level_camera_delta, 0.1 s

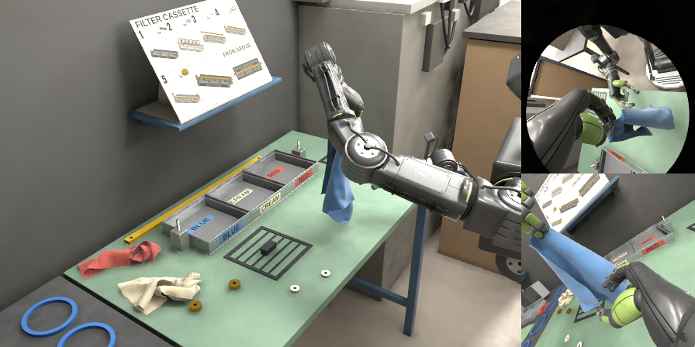R 272 750 1294, -78 26 -57, -59 0 81, 36, tips 15 21 124, 24 72 125, 6 72 125, -10 40 67, -21 39 60. L 191 578 1296, -20 95 22, -97 -17 -15, 0, tips 15 -45 121, 23 -56 124, 7 -55 124, -10 -43 56, -22 -42 51. Base. Camera 915, -2 48 88, 100 5 0

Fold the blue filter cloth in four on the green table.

R500500500t500500500i500500500m500500500r500500500l501500499 L500500500500500500500t504482491i498512495m498509495r500500501l500500500
